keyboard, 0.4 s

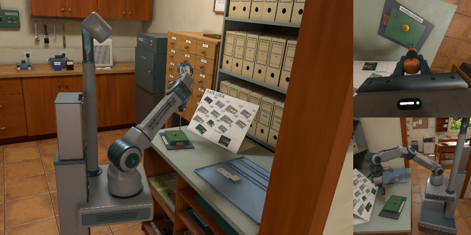R 65 543 1682, 0 100 1, -73 -1 69, 32. Base. Camera 750, 2 35 94, 100 -7 0

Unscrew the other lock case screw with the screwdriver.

> d1 r18 s1 x10
